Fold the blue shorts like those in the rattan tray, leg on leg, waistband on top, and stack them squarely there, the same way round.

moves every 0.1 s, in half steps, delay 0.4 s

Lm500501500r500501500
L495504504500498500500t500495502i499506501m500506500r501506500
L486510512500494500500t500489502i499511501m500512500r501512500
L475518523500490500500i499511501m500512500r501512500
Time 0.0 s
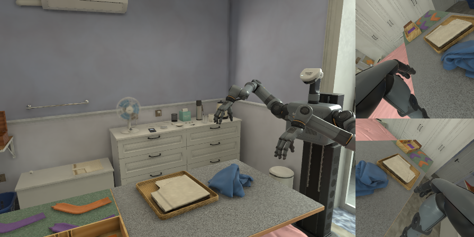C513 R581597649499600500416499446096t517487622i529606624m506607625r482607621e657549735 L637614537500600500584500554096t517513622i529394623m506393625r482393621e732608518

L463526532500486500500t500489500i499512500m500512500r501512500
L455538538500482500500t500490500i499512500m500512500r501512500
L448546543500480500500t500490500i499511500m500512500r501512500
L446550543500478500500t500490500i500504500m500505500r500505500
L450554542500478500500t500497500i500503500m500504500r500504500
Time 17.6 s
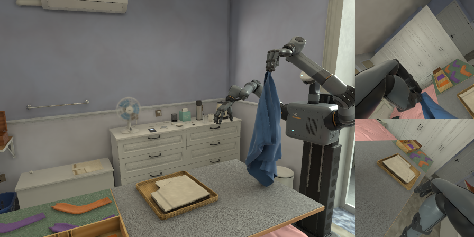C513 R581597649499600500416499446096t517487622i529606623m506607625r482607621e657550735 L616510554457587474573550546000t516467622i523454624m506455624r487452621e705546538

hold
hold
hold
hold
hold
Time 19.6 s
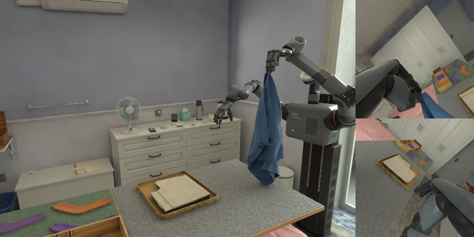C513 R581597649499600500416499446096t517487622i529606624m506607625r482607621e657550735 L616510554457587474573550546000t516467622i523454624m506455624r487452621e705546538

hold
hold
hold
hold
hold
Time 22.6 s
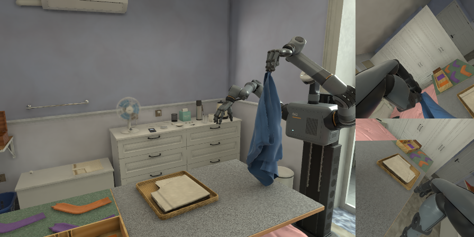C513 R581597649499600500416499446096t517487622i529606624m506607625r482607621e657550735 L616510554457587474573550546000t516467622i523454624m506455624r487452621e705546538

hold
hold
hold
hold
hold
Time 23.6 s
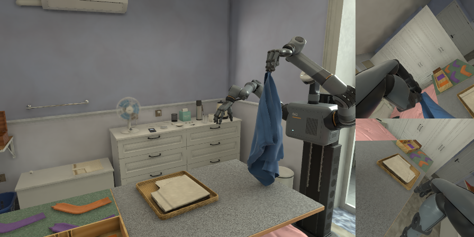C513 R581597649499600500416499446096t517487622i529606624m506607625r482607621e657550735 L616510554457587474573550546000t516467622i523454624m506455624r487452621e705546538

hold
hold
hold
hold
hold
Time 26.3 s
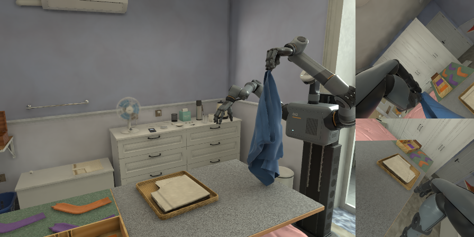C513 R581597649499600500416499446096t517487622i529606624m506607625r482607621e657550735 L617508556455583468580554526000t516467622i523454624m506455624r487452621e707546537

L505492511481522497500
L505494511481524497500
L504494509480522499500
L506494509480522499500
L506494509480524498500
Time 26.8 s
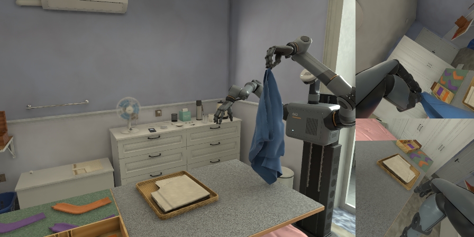C513 R581597649499600500416499446096t517487622i529606624m506607625r482607621e657550735 L617505559450578462584554498000t516467622i523453624m506455624r487452621e709547535

L505496511479524496500
L505496511480522498500
L504498509482522499500e510502492
L504500509486524502500
L507498508487526505500
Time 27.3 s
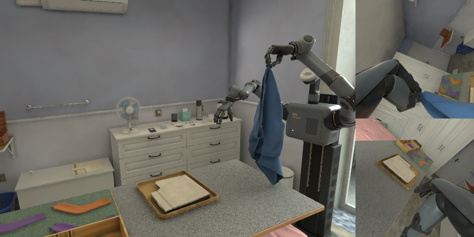C513 R581597649499600500416499446096t517487622i529606624m506607625r482607621e657550735 L618504561443572460582549471000t516467622i523453624m506455624r487452621e710548533

L507500506488528507500
L504500505490528506500
L505500507490528508500
L505498507490528508500
L505500507490528508500
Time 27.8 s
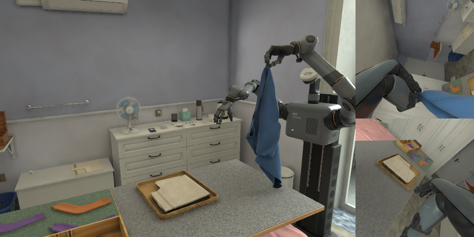C513 R581597649499600500416499446096t517487622i529606624m506607625r482607621e657549735 L619504564434565462572543446000t516467622i523453624m506455624r487452621e712550531

L505500507490528508500
L505500507490528508500
L504500505490528508500
L504500505490526506500
L505500507490526506500
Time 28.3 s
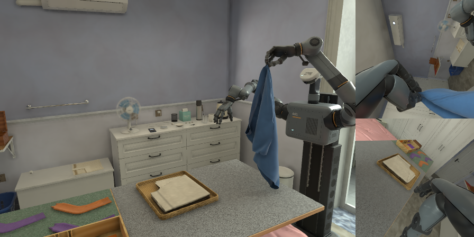C513 R581597649499600500416499446096t517487622i529606623m506607625r482607621e657549735 L619504566421556476552541425000t516467622i523453624m506455624r487452621e712556527

L504500505490528508500
L504500505490528508500
L502500506490528508500
L502500506489528509500
L502498506489528509500
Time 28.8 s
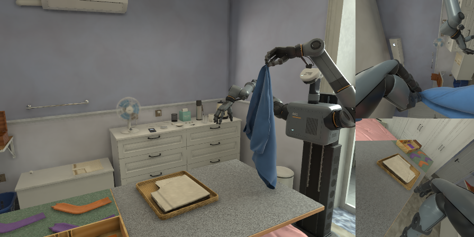C513 R581597649499600500416499446096t517487622i529606624m506607625r482607621e657549735 L620504568413549492529536411000t516467622i523453624m506455624r487452621e710561527

L504498505490528506500
L504500505490528506500
L502500506490526508500e486492512
L502498504490526508500
L502498504490528508500
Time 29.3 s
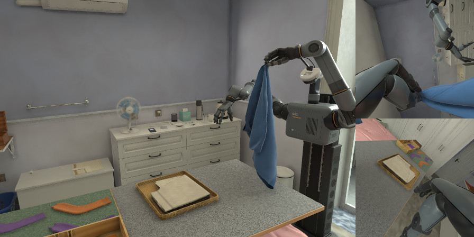C513 R581597649499600500416499446096t517487622i529606623m506607625r482607621e657549735 L620504570410541511501528404000t516467622i523453624m506455624r487452621e705564528

L502498506489528509500
L500500504488528507500
L502498504490528506500
L502498504490526508500
L502498504490526508500
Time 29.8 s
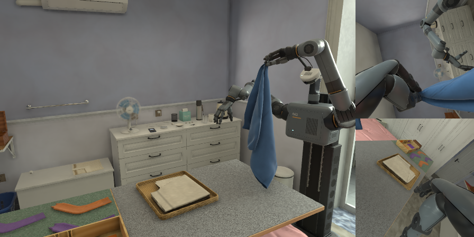C513 R581597649499600500416499446096t517487622i529606624m506607625r482607621e657550735 L621504571412537531475519405000t516467622i523453624m506455624r487452621e701562532

L502500506490524506500
L502500504491520506500
L502498504493516505500
L502498504495512504500
L501498502
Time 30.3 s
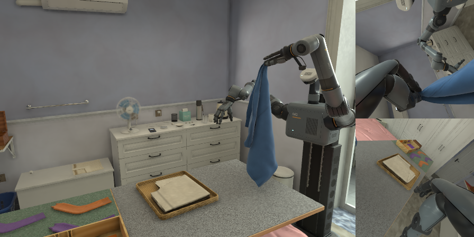C513 R581597649499600500416499446096t517487622i529606624m506607625r482607621e657550735 L621504573420534549450507414000t516467622i523453624m506455624r487452621e695557540

hold
hold
hold
hold
hold
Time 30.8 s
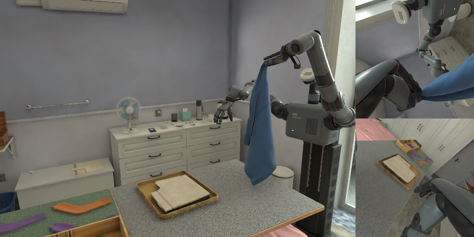C513 R581597649499600500416499446096t517487622i529606624m506607625r482607621e657550735 L621504574426534558439500421000t516467622i523453624m506455624r487452621e694551545

L502498499
hold
hold
hold
hold
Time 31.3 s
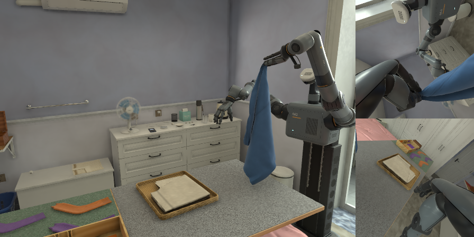C513 R581597649499600500416499446096t517487622i529606624m506607625r482607621e657550735 L621504574426534557439500421000t516467622i523453624m506455624r487452621e694551545

hold
hold
hold
hold
hold
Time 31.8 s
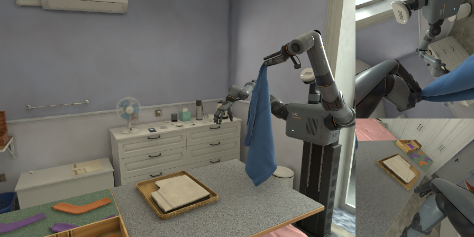C513 R581597649499600500416499446096t517487622i529606623m506607625r482607621e657550735 L621504574426534557439500421000t516467622i523453624m506455624r487452621e694551545

hold
hold
hold
hold
hold
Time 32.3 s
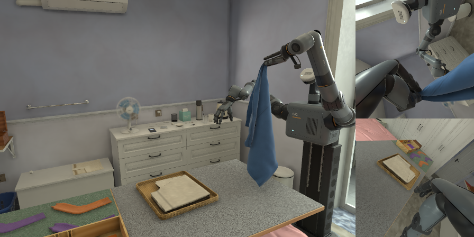C513 R581597649499600500416499446096t517487622i529606624m506607625r482607621e657550735 L621504574426534557439500421000t516467622i523453624m506455624r487452621e694551545

hold
hold
hold
hold
hold
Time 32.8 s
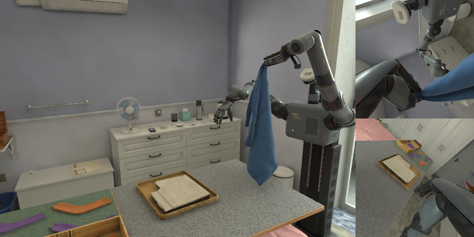C513 R581597649499600500416499446096t517487622i529606623m506607625r482607621e657550735 L621504574426534557439500421000t516467622i523453624m506455624r487452621e694551545

hold
hold
hold
hold
hold
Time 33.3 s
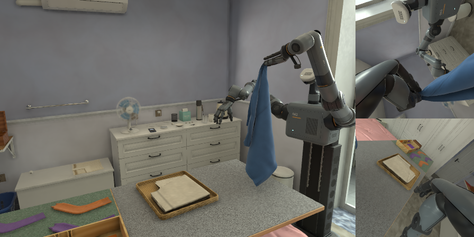C513 R581597649499600500416499446096t517487622i529606624m506607625r482607621e657550735 L621504574426534557439500421000t516467622i523453624m506455624r487452621e694551545

hold
hold
hold
hold
hold
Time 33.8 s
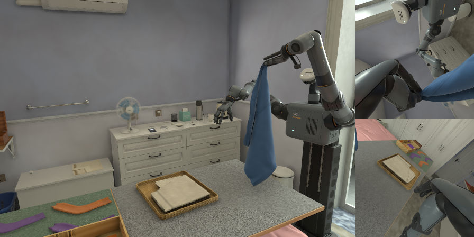C513 R581597649499600500416499446096t517487622i529606624m506607625r482607621e657550735 L621504574426534557439500421000t516467622i523453624m506455624r487452621e694551545

hold
hold
hold
hold
hold
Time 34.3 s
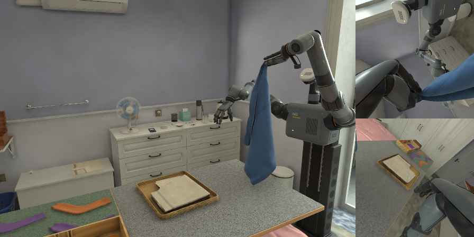C513 R581597649499600500416499446096t517487622i529606624m506607625r482607621e657550735 L621504574426534557439500421000t516467622i523453624m506455624r487452621e694551545

hold
hold
hold
hold
hold
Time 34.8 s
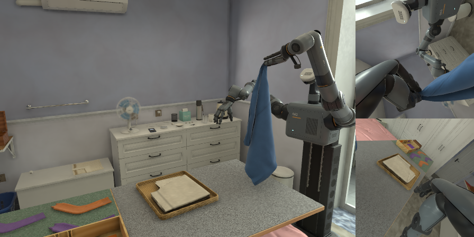C513 R581597649499600500416499446096t517487622i529606624m506607625r482607621e657550735 L621504574426534557439500421000t516467622i523453624m506455624r487452621e694551545

hold
hold
hold
hold
hold
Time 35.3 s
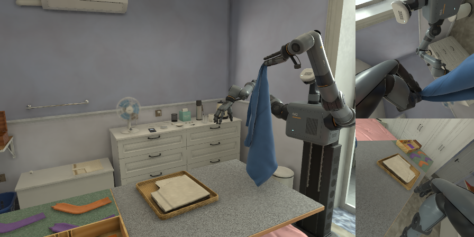C513 R581597649499600500416499446096t517487622i529606624m506607625r482607621e657550735 L621504574426534557439500421000t516467622i523453624m506455624r487452621e694551545

hold
hold
hold
hold
hold
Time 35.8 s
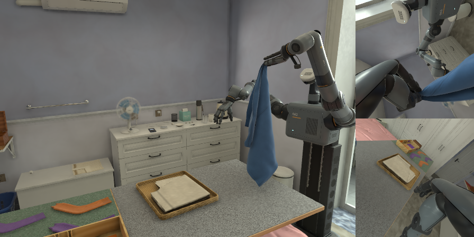C513 R581597649499600500416499446096t517487622i529606623m506607625r482607621e657550735 L621504574426534557439500421000t516467622i523453624m506455624r487452621e694551545

hold
hold
hold
hold
hold
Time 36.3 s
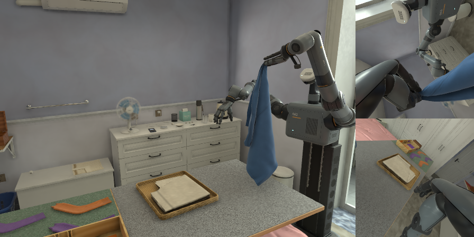C513 R581597649499600500416499446096t517487622i529606624m506607625r482607621e657550735 L621504574426534557439500421000t516467622i523453624m506455624r487452621e694551545

hold
hold
hold
hold
hold
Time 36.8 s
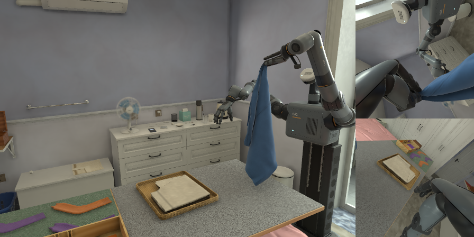C513 R581597649499600500416499446096t517487622i529606624m506607625r482607621e657550735 L621504574426534557439500421000t516467622i523453624m506455624r487452621e694551545

hold
hold
hold
hold
hold
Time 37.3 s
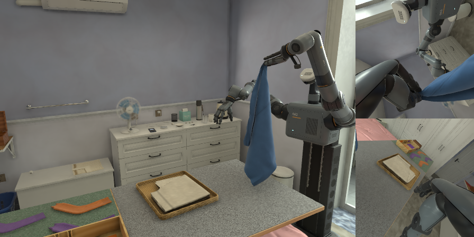C513 R581597649499600500416499446096t517487622i529606624m506607625r482607621e657550735 L621504574426534557439500421000t516467622i523453624m506455624r487452621e694551545

hold
hold
hold
hold
hold
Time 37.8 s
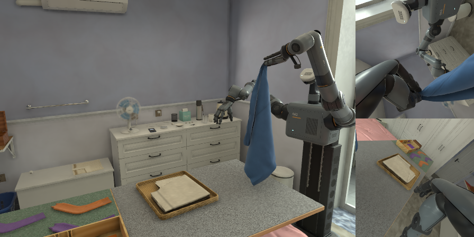C513 R581597649499600500416499446096t517487622i529606623m506607625r482607621e657550735 L621504574426534557439500421000t516467622i523453624m506455624r487452621e694551545

hold
hold
hold
hold
hold
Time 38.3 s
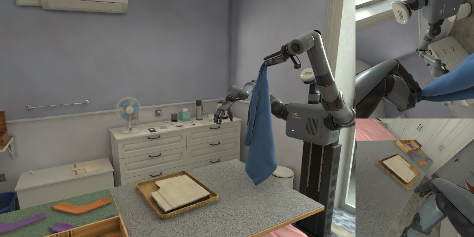C513 R581597649499600500416499446096t517487622i529606624m506607625r482607621e657550735 L621504574426534557439500421000t516467622i523453624m506455624r487452621e694551545

hold
hold
hold
hold
hold
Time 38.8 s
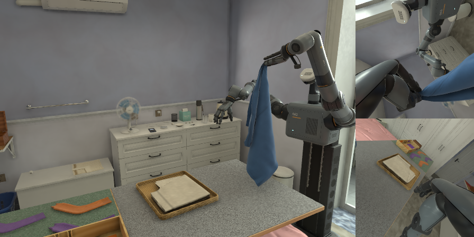C513 R581597649499600500416499446096t517487622i529606623m506607625r482607621e657550735 L621504574426534557439500421000t516467622i523453624m506455624r487452621e694551545

R497496499497498497500t500503501i500497501m500497500r500497500
R494492496493496494500t500508502i499492501m500491500r501491500
R490490491487492490500t500511501i499489501m500488500r501488500
R487486488483490485500t500511501i499488500m500488500r501489500
R485484484480488482500t500511500i499490500m500489500r501489500
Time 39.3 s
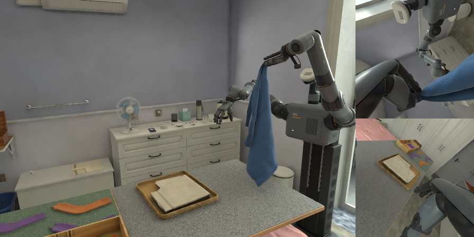C513 R581597649500600500416500446096t517487622i529606624m506607625r482607621e657550735 L621504574426534557439500421000t516467622i523453624m506455624r487452621e694551545

R484484481479486480500t500508501i500496501m500497500r501494500
R484484476478486479500t500501500i500499500m500499500r500499500
R487484473476486479500t500501500m500499500r500498500
R491486471476486479500t500513500i499493500m500495500
R493484473476486479500t500499500i500499500m500498500r500498500
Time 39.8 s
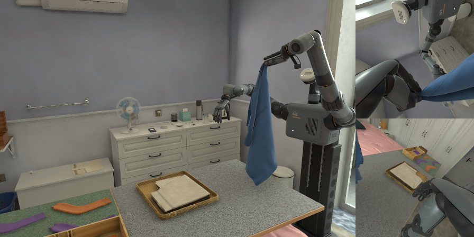C513 R578593645513598486421501439070t517503624i527589625m506590625r484590621e650557736 L621504574426534557439500421000t516467622i523453624m506455624r487452621e694551545

R495486472476486479500t500502500i500498500m500498500
R496488469476488479500t500495499i500501499
R496490469478488479500t500499499
R498492468480486478500i500501500
R501492465481486475500
